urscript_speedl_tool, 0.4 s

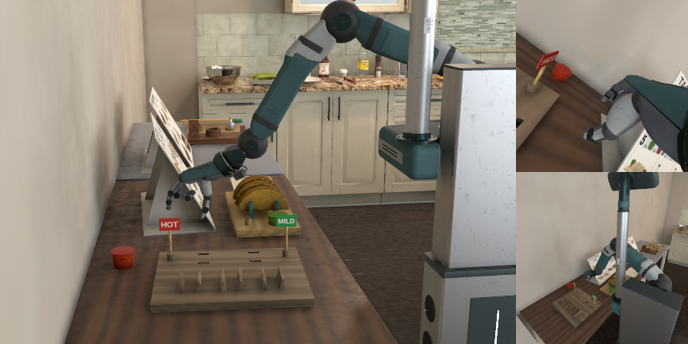R -183 498 1576, -28 96 1, -96 -28 5, 45, tips 15 5 124, 15 88 126, 6 43 74. Base. Camera 597, 0 25 97, 100 1 0

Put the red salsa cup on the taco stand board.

speedl(in_tool([0.097, 0.119, 0.043, 0.01, 0.47, 0.49]), a=5)
rq_move(134)
set_thumb([0.000, 0.000, 0.000])
set_index([0.000, 0.000, 0.000])
set_middle([0.000, 0.000, 0.000])
set_base([0.000, 0.000, 0.000])
